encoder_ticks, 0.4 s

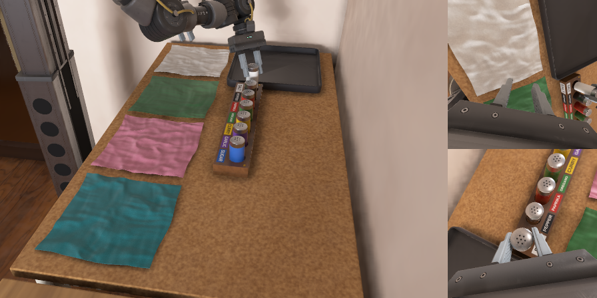R joints 39 -9 -58 58 5 -100 107, 569 -37 98, 23 -44 -87, -88 -47 0, 39. L joints -4 23 -43 133 10 -98 90, 337 161 134, 34 -5 -94, 74 -61 30, 40. Torso joints 906. Base. Camera 503 -1211 677, -2 80 -61, 100 3 0
2495,1948,1385,2708,2107,906,3271,39,2004,2314,1559,3559,2165,932,3074,40,906,0,0,2048

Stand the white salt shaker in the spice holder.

2493,1949,1386,2706,2108,911,3270,34,2005,2314,1558,3559,2164,932,3076,40,906,0,0,2048
